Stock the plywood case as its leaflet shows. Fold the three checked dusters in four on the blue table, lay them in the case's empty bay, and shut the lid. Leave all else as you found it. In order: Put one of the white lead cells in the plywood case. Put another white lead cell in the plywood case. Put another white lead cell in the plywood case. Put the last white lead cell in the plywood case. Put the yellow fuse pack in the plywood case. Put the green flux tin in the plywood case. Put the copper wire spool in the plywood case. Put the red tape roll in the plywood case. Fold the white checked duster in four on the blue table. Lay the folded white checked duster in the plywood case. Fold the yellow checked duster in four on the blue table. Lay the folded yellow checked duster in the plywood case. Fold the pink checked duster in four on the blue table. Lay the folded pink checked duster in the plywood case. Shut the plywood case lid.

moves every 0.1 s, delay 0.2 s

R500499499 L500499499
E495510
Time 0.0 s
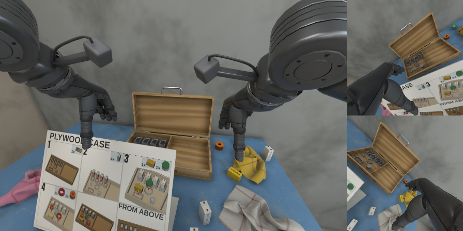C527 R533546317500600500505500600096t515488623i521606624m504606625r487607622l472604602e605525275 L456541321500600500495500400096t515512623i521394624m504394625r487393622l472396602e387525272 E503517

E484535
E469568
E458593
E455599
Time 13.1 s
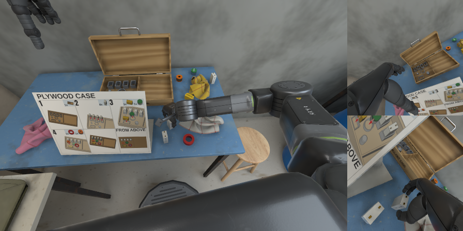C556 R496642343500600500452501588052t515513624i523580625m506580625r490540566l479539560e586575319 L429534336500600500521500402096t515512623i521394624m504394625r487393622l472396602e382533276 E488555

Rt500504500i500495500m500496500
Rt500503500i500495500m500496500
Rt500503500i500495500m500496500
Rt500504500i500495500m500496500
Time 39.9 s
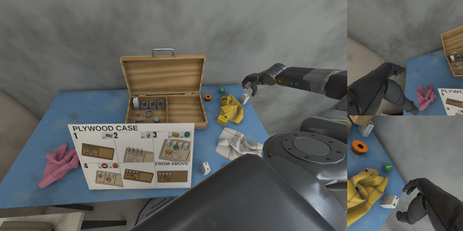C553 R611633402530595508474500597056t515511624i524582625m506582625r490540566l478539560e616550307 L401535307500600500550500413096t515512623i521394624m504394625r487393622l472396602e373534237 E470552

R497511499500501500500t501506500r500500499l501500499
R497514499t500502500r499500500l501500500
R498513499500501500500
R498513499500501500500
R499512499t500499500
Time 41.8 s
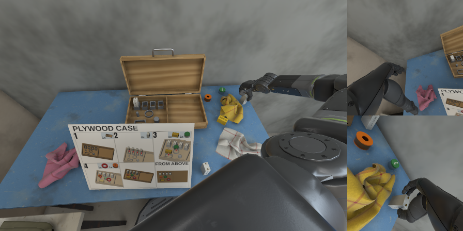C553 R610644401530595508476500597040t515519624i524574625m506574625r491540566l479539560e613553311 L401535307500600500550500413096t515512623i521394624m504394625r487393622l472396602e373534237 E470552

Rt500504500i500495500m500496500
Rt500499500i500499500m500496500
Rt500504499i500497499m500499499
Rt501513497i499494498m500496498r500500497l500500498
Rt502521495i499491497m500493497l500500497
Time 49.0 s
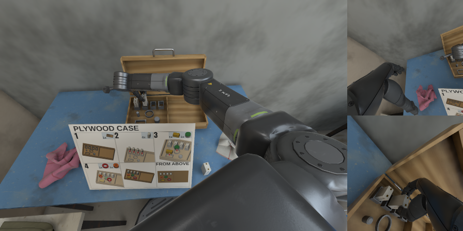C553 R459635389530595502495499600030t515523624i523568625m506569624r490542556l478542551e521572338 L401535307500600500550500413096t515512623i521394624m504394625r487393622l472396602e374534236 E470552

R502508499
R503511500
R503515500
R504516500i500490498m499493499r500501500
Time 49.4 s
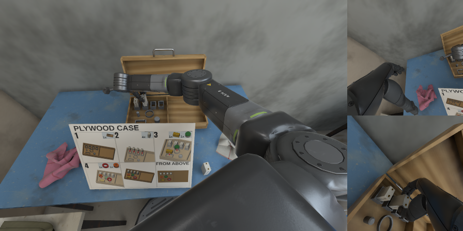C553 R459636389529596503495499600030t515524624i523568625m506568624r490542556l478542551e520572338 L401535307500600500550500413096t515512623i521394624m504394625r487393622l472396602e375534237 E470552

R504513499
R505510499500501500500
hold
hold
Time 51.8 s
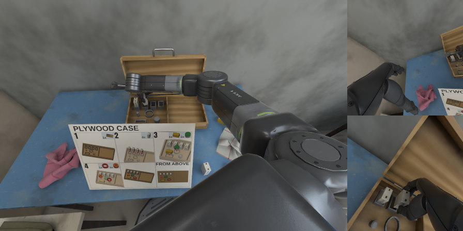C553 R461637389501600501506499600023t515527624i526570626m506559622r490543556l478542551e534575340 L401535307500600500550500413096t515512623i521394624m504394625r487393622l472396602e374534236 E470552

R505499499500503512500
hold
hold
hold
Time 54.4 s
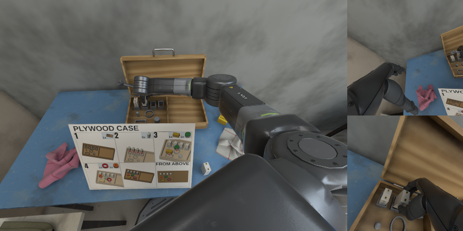C553 R461639388485599502511500599023t517526624i524570626m506558622r490543556l478542551e541578340 L401535307500600500550500413096t515512623i521394624m504394625r487393622l472396602e374534236 E470552

R501503500
R501504499
R501506499
R502507499t502517495m500501500
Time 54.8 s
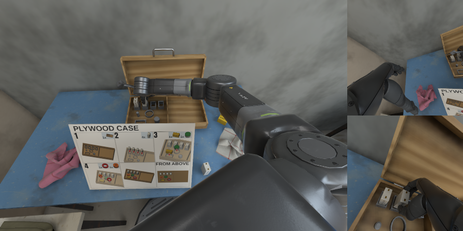C553 R461639388485599502511500599023t517526624i524570626m506558622r490543556l478542551e541578340 L401535307500600500550500413096t515512623i521394624m504394625r487393622l472396602e374534237 E470552

hold
hold
hold
hold
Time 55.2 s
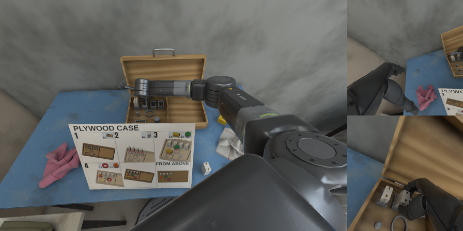C553 R461642388485599502511500599023t516527624i524570626m506558622r490543556l478542551e541579340 L401535307501600500550499413096t515512623i521394624m504394625r487393622l472396602e374534237 E470552

hold
hold
R500500500
R500502500
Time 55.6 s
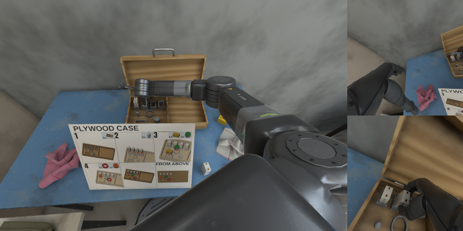C553 R461642388485599502511500599023t516527624i524570626m506559622r490543556l478542551e541579340 L401535307500600500550500413096t515512623i521394624m504394625r487393622l472396602e374534236 E470552

R501504499
R501504499
R501504500
R501504500
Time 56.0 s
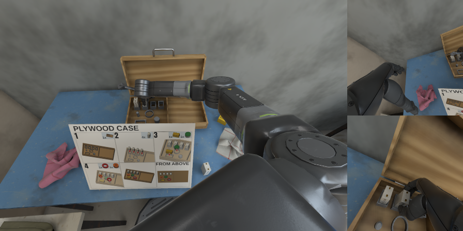C553 R461643388485599502511500599023t516527624i524570626m506559622r490543556l478542551e541580339 L401535307500600500550500413096t515512623i521394624m504394625r487393622l472396602e374534236 E470552

hold
hold
Rt502517496m500500501
hold
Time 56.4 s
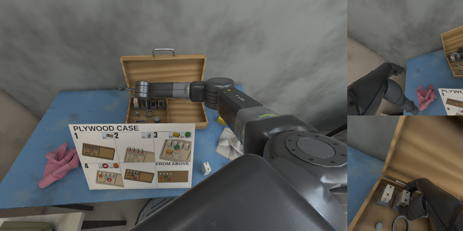C553 R461645388485599502511500599023t516527624i524570626m506559622r490543556l478542551e540580339 L401535307500600500550500413096t515512623i521394624m504394625r487393622l472396602e374534236 E470552

hold
Rt502509498i499491498
Rt501500500i500501500
Rt501499500m500501500
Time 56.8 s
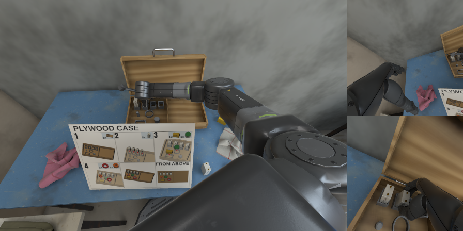C553 R461645388485599502511500599023t515526624i524570626m506558622r490543556l478542551e540580339 L401535307500600500550500413096t515512623i521394624m504394625r487393622l472396602e374534236 E470552

Rt500499500i500501500m500502500
R501499499t500498500i500502500m500503500
Rt500498500i500503500m500504500
Rt500492500i499507500m500513502r500498503l500499503
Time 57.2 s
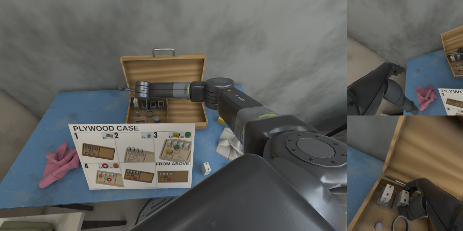C553 R461645388485599502511500599026t516524624i525572626m506559622r490543556l478542551e540580339 L401535307500600500550500413096t515512623i521394624m504394625r487393622l472396602e374534236 E470552

Rt500494500i499504499m500513502r500497504
Rm500510502r500498506l501498506
Ri500499500m500505501l501499503
Rt499499500
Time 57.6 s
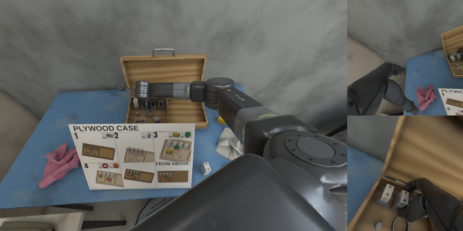C553 R461645388485599502511500599041t516518624i524578626m506571624r490541559l478541553e540581339 L401535307500600500550500413096t515512623i521394624m504394625r487393622l472396602e374534237 E470552

Rr500500502l500500502
Rm500502500r500500502
Rr500500502
Rm500502501r500500502l500500501
Rm500503501
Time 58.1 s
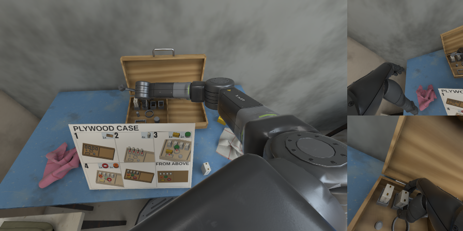C553 R461645388485599502511500599044t515517624i524577626m506576625r490540564l478540558e540581339 L401535307500600500550500413096t515512623i521394624m504394625r487393622l472396602e374534237 E470552

Rl501500501
hold
Rm501502500
Rl500499501
Rm501503500
R501498500t500498500i500502500m500505500
R501492500t500497500m500506500
R501485499m500506500
R500480499m500502500
R501479498m500498500
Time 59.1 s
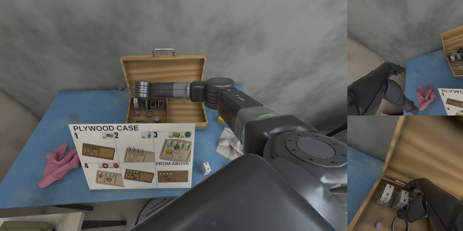C553 R461644388485599502512500599049t515515624i524578626m507580625r490540566l479539560e540580339 L401535307500600500550500413096t515512623i521394624m504394625r487393622l472396602e374534237 E470552

R502477496
R504475493500499500500e507494503
R506469489500494497500
R508464484500489495500
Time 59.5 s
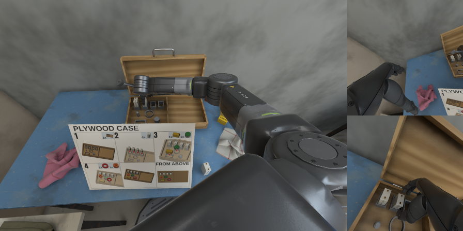C553 R462636387485599502511500599050t515514624i524579626m507580625r490540566l478539560e542577341 L401535307500600500550500413096t515512623i521394624m504394625r487393622l472396602e374534237 E470552

R510458480500486493500
R512457477500485493500
R512454475500484492500
R512458476500486493500
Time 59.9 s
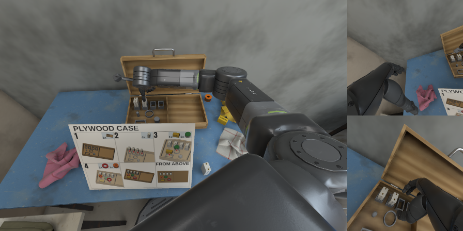C553 R464623382491600501500499600050t515514624i524579626m507580625r490540566l478539560e548571343 L401535307500600500550500413096t515512623i521394624m504394625r487393622l472396602e374534236 E470552

R508472484500491495500
R504488493499496498500
hold
hold
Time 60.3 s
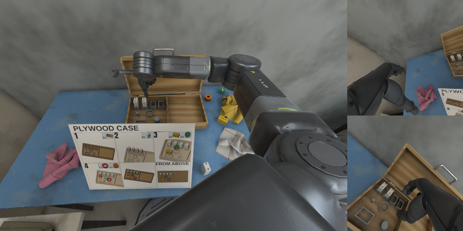C553 R469608374499600501481499598050t515514624i524579626m507580625r490540566l478539560e554563345 L401535307500600500550500413096t515512623i521394624m504394625r487393622l472396602e374534237 E470552

hold
hold
hold
hold
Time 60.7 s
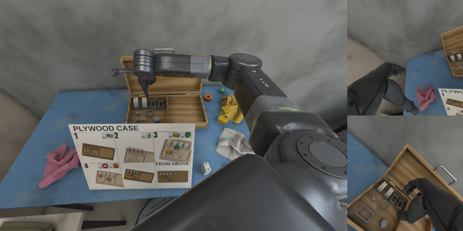C553 R469607373500600500481500598050t515514624i524579626m507580625r490540566l478539560e554563344 L401535307500600500550499413096t515512623i521394624m504394625r487393622l472396602e374534237 E470552

R500499499
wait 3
B498498497
B490492489
B478483476
B467475464
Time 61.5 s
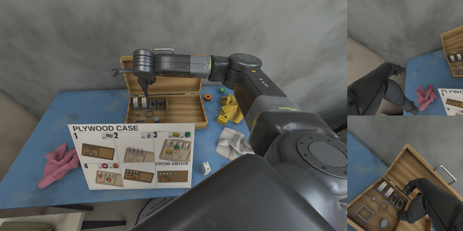C553 R469607373500600500481500598050t515514624i524579626m507580625r490540566l478539560e554563345 L401535307501600500550499413096t515512623i521394624m504394625r487393622l472396602e375534236 E470552

B458468455
B452464448
B448461444
B449463445
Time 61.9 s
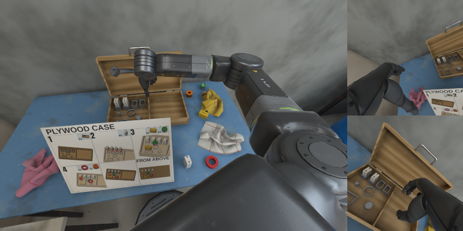C553 R470607373500600500481500598050t515514624i524579626m507580625r490540566l479539560e550562346 L402535307501600500550500413096t515512623i521394624m504394625r487393622l472396602e372534235 E470552

B452465448
B459470455
B468476465
B479483477
